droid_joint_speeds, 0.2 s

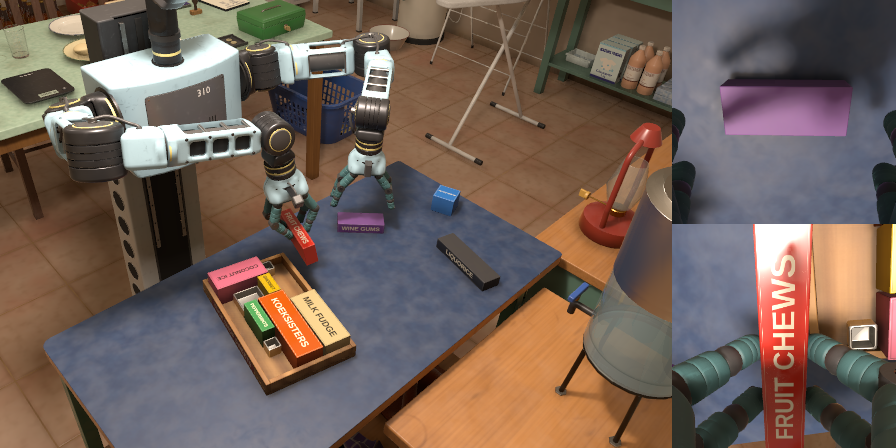R joints 111 18 -101 99 -77 73 7, 447 28 126, 13 15 -98, -32 -93 -18, 21, tips 19 -18 130, 19 19 130, -19 18 130, -19 -18 130. L joints 102 62 -98 113 -83 90 98, 434 245 87, -1 -1 -100, 68 73 -2, 112, tips 19 66 131, 19 -66 131, -19 -66 131, -19 66 131. Torso joints 613. Base. Camera 1195 -614 913, -55 56 -62, 69 73 5

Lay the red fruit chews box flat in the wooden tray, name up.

[-0.12, -0.10, -0.09, -0.47, 0.13, 0.36, -0.67, 0.95, 0.000, 0.000, 0.000, 0.000, 0.000, 0.000, 0.000, 0.000, 0.000, 0.000, 0.000, 0.000, 0.01, 0.03, 0.00, 0.03, -0.02, -0.01, 0.01, 0.00, 0.000, 0.000, 0.000, 0.000, 0.000, 0.000, 0.000, 0.000, 0.000, 0.000, 0.000, 0.000, 0.000, 0.000, 0.000, 0.00]
